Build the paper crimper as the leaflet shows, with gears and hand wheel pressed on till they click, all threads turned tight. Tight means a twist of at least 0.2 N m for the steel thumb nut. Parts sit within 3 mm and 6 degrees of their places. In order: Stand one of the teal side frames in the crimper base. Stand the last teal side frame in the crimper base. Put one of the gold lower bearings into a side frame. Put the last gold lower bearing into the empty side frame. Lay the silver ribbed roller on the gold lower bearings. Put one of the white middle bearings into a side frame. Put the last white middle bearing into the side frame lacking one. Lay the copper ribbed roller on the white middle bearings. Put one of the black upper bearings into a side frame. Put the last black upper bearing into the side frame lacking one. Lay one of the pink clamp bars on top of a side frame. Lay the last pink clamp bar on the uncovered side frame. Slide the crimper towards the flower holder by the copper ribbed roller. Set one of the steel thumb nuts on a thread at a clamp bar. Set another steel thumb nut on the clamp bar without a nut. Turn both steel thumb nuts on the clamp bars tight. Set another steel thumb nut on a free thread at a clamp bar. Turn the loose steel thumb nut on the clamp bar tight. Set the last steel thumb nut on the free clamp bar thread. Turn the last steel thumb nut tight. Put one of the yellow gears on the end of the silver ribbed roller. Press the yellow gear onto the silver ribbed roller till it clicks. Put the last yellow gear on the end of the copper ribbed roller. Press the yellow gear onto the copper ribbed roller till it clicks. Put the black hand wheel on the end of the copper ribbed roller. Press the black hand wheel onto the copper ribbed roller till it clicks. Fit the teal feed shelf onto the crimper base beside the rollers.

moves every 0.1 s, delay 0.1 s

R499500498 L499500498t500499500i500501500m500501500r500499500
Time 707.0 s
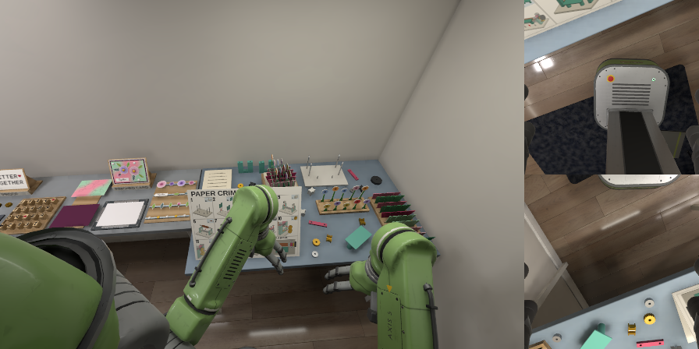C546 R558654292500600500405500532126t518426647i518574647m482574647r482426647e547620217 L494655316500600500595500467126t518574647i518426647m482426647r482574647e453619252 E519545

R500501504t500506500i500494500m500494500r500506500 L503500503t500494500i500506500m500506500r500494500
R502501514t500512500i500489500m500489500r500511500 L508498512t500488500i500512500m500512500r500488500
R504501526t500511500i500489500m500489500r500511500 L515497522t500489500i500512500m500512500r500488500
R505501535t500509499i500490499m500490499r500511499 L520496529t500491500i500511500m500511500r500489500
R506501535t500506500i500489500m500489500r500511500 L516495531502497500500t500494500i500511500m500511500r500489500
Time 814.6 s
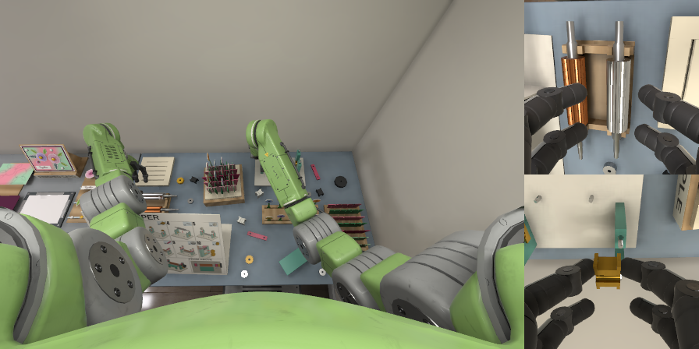C562 R500678368503593537400503500016t518481648i518513648m482523646r482477646e532634276 L375696339500598479501521598040t518528647i518472647m482472647r482528647e418614291 E500562

R501483501
R501491503
R500508510
R498524516
R495531518
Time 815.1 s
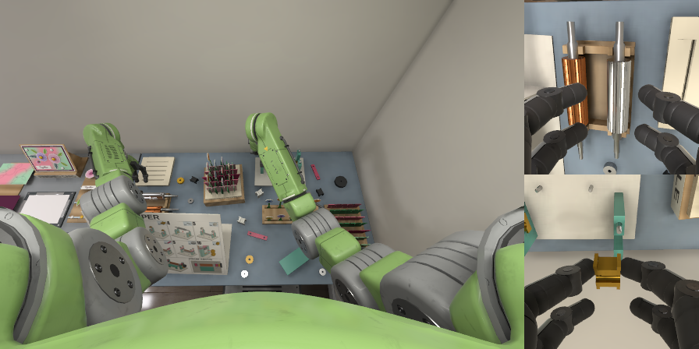C562 R499678372503593537400503500016t518481648i518513648m482523646r482477646e531633280 L375696340500598479501521598040t518528647i518472647m482472647r482528647e417614291 E500562

R494530517
R495525512
R498520507
R500515502
R501512499
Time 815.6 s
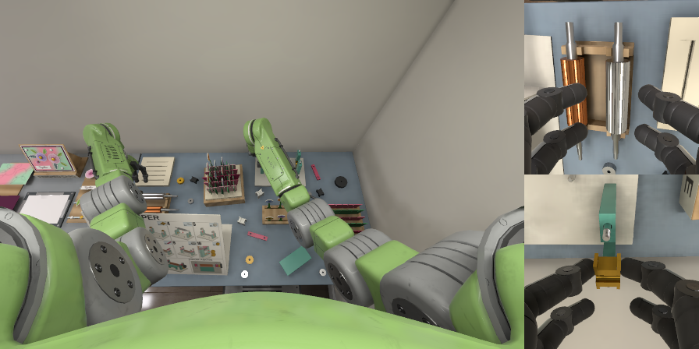C562 R497691378503593537400503500016t518481648i518513648m482523646r482477646e529632284 L375696339500598479501521598040t518528647i518472647m482472647r482528647e418614290 E500562

R501506499
hold
hold
hold
R501500497504500500500
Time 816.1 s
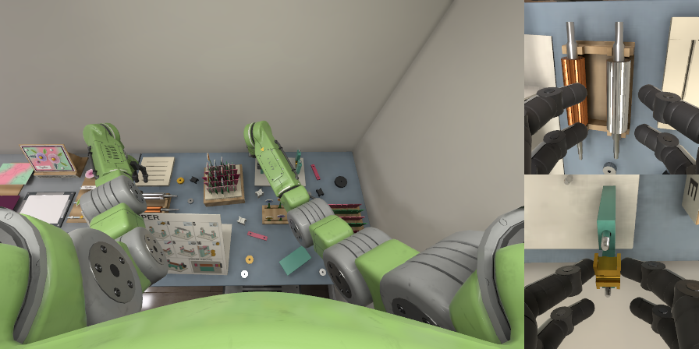C562 R497693378503593537400503500016t518481648i518513648m482523646r482477646e529632285 L375696339500598479501521598040t518528647i518472647m482472647r482528647e418614291 E500562

R502501496508500500500
R502501496508500500500
R501500497507500500500
hold
hold
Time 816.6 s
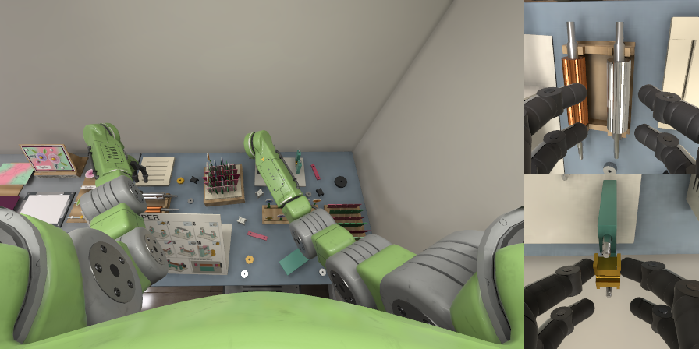C562 R497694377503588547400503501016t518481648i518513648m482523646r482477646e531635279 L375696340500598479501521598040t518528647i518472647m482472647r482528647e418614291 E500562

hold
hold
R502501499501500500500
R502503500
R502505499
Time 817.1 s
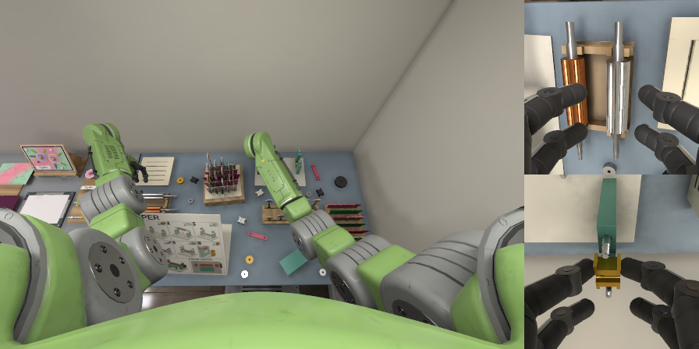C562 R497695378503588548400503501016t518481648i518513648m482523646r482477646e531636278 L375696339500598479501521598040t518528647i518472647m482472647r482528647e418614291 E500562

R501504499
R501502499
hold
hold
hold
R500506499501501499500
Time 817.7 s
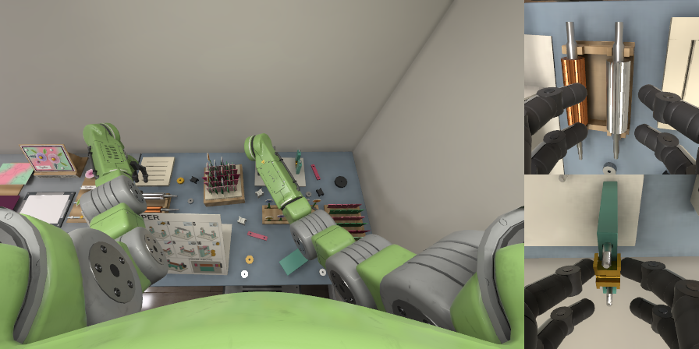C562 R498696378503588548400503501016t518481648i518513648m482523646r482477646e531636279 L375696339500598479501521598040t518528647i518472647m482472647r482528647e418614291 E500562

R500513499
R501518498
R501521498
R501521499
R501519499
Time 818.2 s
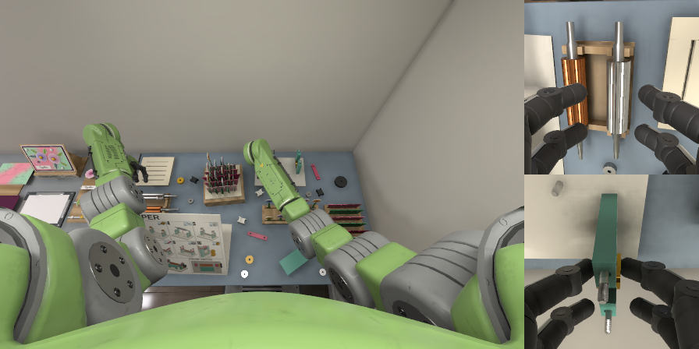C562 R497705378505587549400505502016t518481648i518513648m482523646r482477646e530636280 L375696339500598479501521598040t518528647i518472647m482472647r482528647e418614291 E500562

R501514499
R501509499
hold
hold
hold
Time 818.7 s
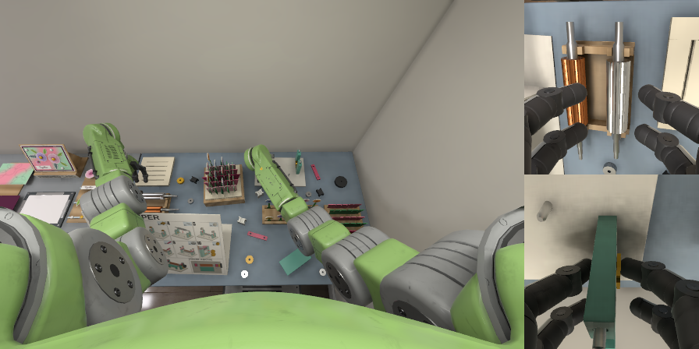C562 R497711378505587549400504502016t518481648i518513648m482523646r482477646e529635281 L375696339500598479501521598040t518528647i518472647m482472647r482528647e418614291 E500562

R501493499
R501486499
R501482499
R501482499
R501481499
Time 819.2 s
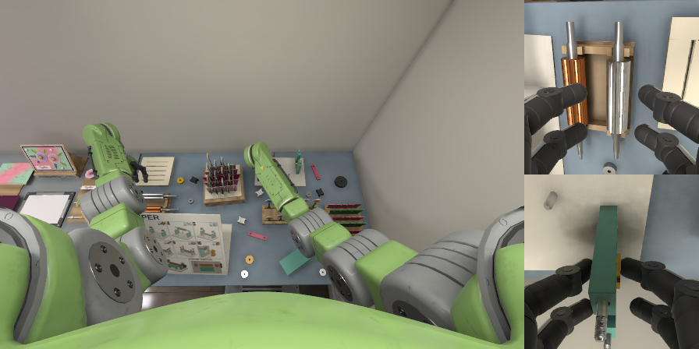C562 R497706378505587549400504502016t518481648i518513648m482523646r482477646e530636280 L375696339500598479501521598040t518528647i518472647m482472647r482528647e418614291 E500562

R501482499
R501481499
R501482499
R501484499
R500486499
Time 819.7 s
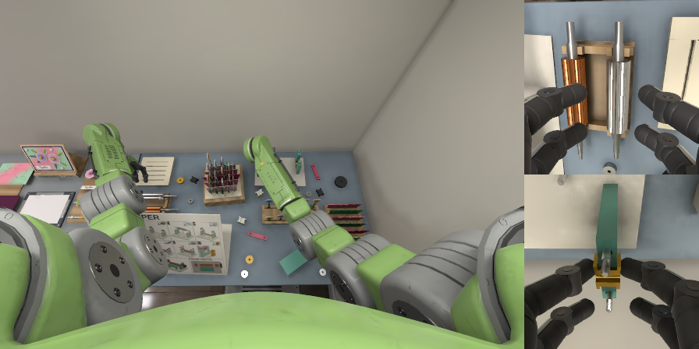C562 R497696378504587549400504502016t518481648i518513648m482523646r482477646e531636278 L375696339500598479501521598040t518528647i518472647m482472647r482528647e418614291 E500562

R501492499
R501497499
hold
hold
R501502499
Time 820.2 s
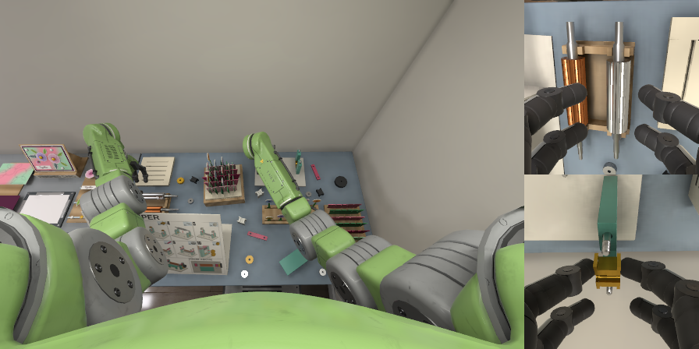C562 R497693378505587549400504502016t518481648i518513648m482523646r482477646e530635278 L375696339500598479501521598040t518528647i518472647m482472647r482528647e418614291 E500562

R501505499500500501500
R501505499
R501504499
R501502499
hold
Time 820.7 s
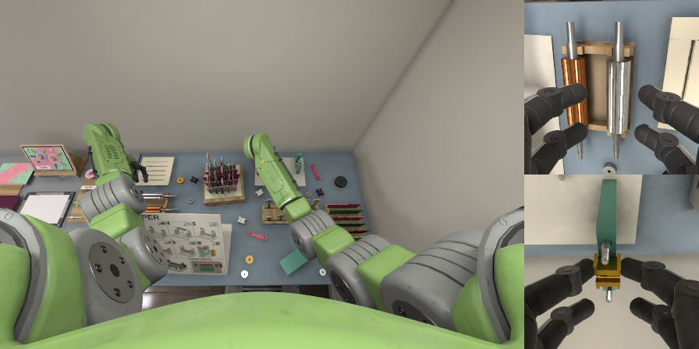C562 R497696378504587548400504502016t518481648i518513648m482523646r482477646e531636279 L375696339500598479501521598040t518528647i518472647m482472647r482528647e418614291 E500562

hold
R501506499
R501514498
R501519498
R501520499
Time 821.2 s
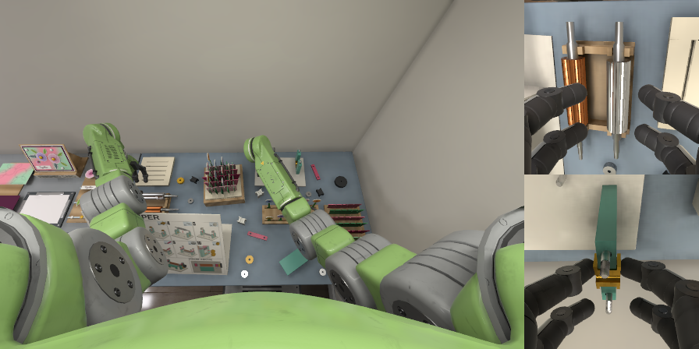C562 R497699378504587548400504502016t518481648i518513648m482523646r482477646e530636279 L375696340500598479501521598040t518528647i518472647m482472647r482528647e418614291 E500562

R501521499
R501519499
R501515498
R501509499
R501504499
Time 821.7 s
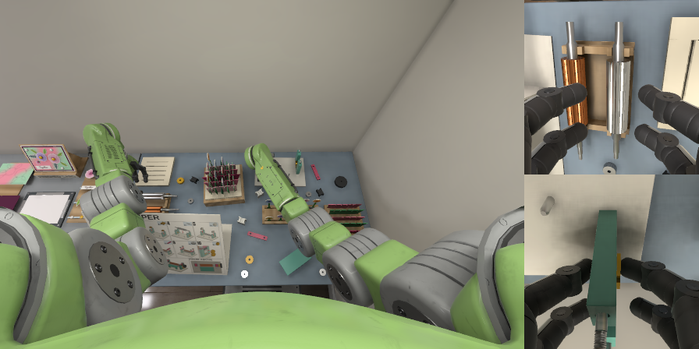C562 R497710378504587548400504502016t518481648i518513648m482523646r482477646e529635281 L375696339500598479501521598040t518528647i518472647m482472647r482528647e418614291 E500562

hold
hold
Rt500505498i500491497 L506505498502500501500
Rt500502499i500497499 L511513497503500502500
Rt500499500i500501500 L514520497
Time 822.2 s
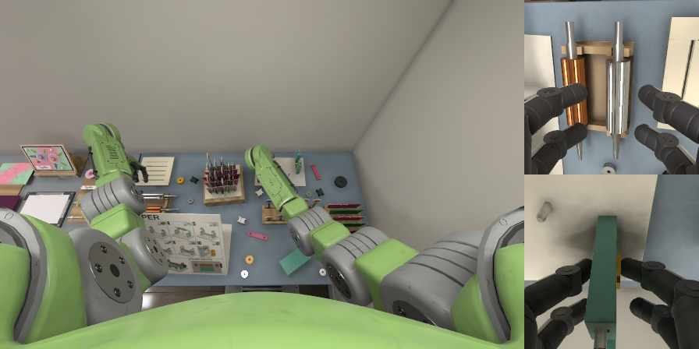C562 R497711378504587549400504502016t518481648i518513648m482523646r482477646e530635281 L376697339500598480500520598040t518528647i518472647m482472647r482528647e419615290 E500562

R501498499t500499500m500502500r500498500 L513521498
R501490499t500498500i500502500m500503500r500497500 L510519499499500499500
R500480499t500498500i500502500m500504500r500496500 L507513499498500499500
R500472499t500494499i500506499m500505500r500495500 L504505499498500499500
R501467499t500496499i500510499m500503500r500497500
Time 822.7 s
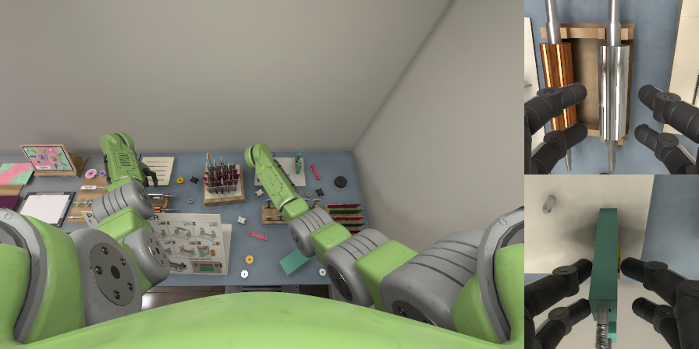C562 R497707377504587548400503502021t518478648i518516648m482526646r482475646e530636280 L381707339499598480500520598040t518528647i518472647m482472647r482528647e421619290 E500562

R502465499500499500500t500498499i500508499m500501500r500499500
R503466498499497499500t500501499m500498500r500502500
R512467496497488495500i500501499m500496500r500504500
R523469492494477491500t500501500m500496500
R536475486492465489500
